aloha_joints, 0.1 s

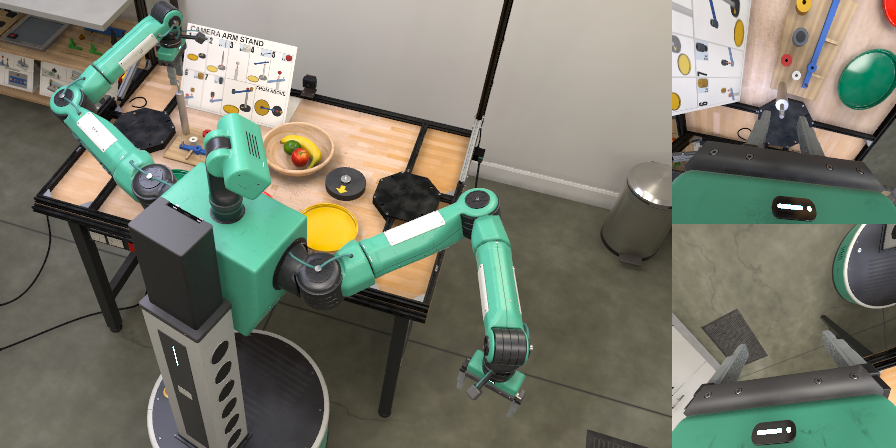R joints 105 32 74 115 75 92 30, 80 -682 186, 0 0 -100, 0 100 0, 110. L joints 104 80 -82 92 -86 112 -56, 497 576 243, -1 -1 -100, -94 -35 1, 40. Torso joints 478. Base. Camera -740 -764 1584, 57 34 -75, 55 -84 4
[1.818, 1.388, -1.429, 1.613, -1.496, 1.958, -0.969, 0.36, 1.826, 0.561, 1.288, 2.016, 1.314, 1.607, 0.530, 1.00, 0.478, 0.000, 0.000, 0.000]

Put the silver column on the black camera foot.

[1.796, 1.394, -1.435, 1.624, -1.499, 1.931, -0.967, 0.36, 1.826, 0.560, 1.288, 2.016, 1.313, 1.607, 0.530, 1.00, 0.478, 0.000, 0.000, 0.000]
